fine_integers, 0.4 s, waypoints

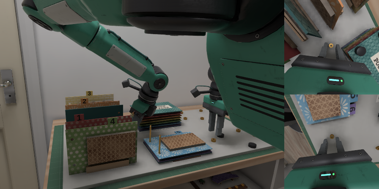R 436 -135 899, -1 0 -100, 100 0 -1, 28. L 567 133 894, 27 27 -92, 71 -70 1, 28. Base. Camera -116 355 1211, 91 -33 -26, -34 -94 2
43638,-13500,89857,-22075,-22176,115,2802,56725,13344,89351,-27186,-11377,-5456,2806,0,0,0

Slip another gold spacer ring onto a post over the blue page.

43654,-13581,89073,-22085,-22135,116,2801,56726,13341,89350,-27180,-11374,-5454,2806,3,1,2
